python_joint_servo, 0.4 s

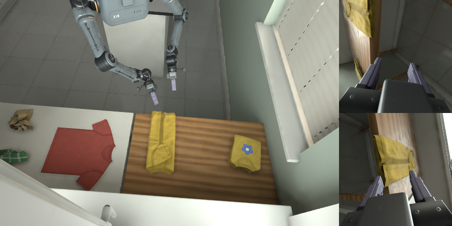R joints 60 0 -141 80 41 -85 23, 481 15 848, 92 -2 -38, 37 -21 91, 60. L joints -17 37 -36 107 13 -28 -70, 401 196 812, 74 -21 -64, -57 31 -76, 61. Torso joints 518. Base. Camera 1286 -331 2093, -47 27 -84, 43 90 5
right.servo_j([1.055, 0.004, -2.468, 1.389, 0.711, -1.476, 0.401])
right.gripper.move(0.060)
left.servo_j([-0.292, 0.651, -0.627, 1.871, 0.222, -0.482, -1.226])
left.gripper.move(0.061)
torso.move(0.518)
base.move(0.000, 0.000, 0.000)

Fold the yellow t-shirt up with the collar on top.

right.servo_j([1.055, 0.005, -2.467, 1.389, 0.711, -1.474, 0.401])
base.move(0.002, -0.001, -0.001)
